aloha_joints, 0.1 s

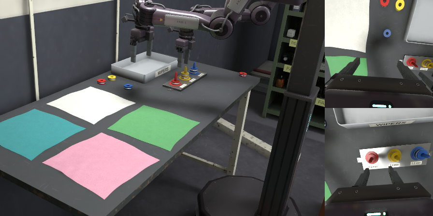R joints 17 -5 -29 70 -52 -85 82, 439 27 113, 0 0 -100, -1 -100 0, 56. L joints 22 -4 23 77 -65 -103 44, 523 268 184, 0 0 -100, 0 -100 0, 110. Torso joints 942. Base. Camera -303 1568 671, 43 -80 -43, -86 -51 8
[0.382, -0.063, 0.408, 1.336, -1.135, -1.794, 0.764, 1.00, 0.302, -0.093, -0.513, 1.215, -0.906, -1.485, 1.430, 0.51, 0.942, 0.000, 0.000, 0.000]

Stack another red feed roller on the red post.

[0.382, -0.062, 0.406, 1.336, -1.135, -1.793, 0.765, 1.00, 0.165, -0.044, -0.407, 1.386, -0.999, -1.542, 1.415, 0.51, 0.942, 0.000, 0.000, 0.000]
